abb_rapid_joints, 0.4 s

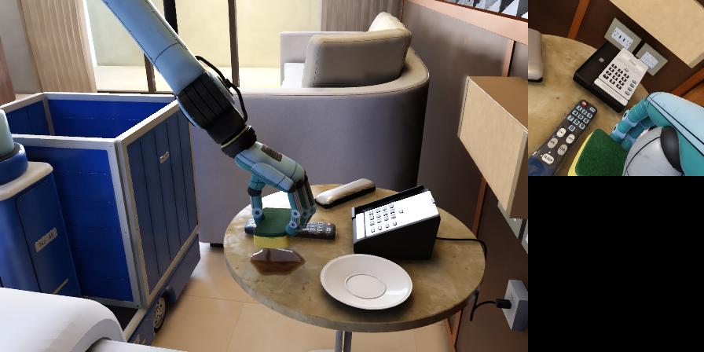R joints -82 10 55 76 -115 -8 106, 307 702 609, 0 -1 -100, -7 100 -1, 44, tips 18 19 149, 25 82 150, 4 81 149, -15 77 145, -33 77 130. Camera 1020 824 1013, -90 -19 -40, -20 98 -2
MoveAbsJ [-81.9,9.8,55.1,75.5,-115.3,-8.0,105.9], vmax, fine, tool0;
g_MoveTo 44.4;
Set_thumb [18.3,19.0,148.7];
Set_index [25.1,81.8,149.7];
Set_middle [4.4,80.6,149.1];
Set_ring [-15.1,76.7,145.4];
Set_little [-32.9,76.7,129.8];

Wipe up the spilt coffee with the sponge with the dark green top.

MoveAbsJ [-79.6,9.9,66.1,64.7,-110.6,-9.3,99.0], vmax, fine, tool0;
g_MoveTo 29.4;
Set_thumb [17.5,26.4,148.0];
Set_index [25.0,79.0,149.3];
Set_middle [4.6,78.6,147.9];
Set_ring [-15.3,74.6,144.3];
Set_little [-32.9,77.2,129.9];
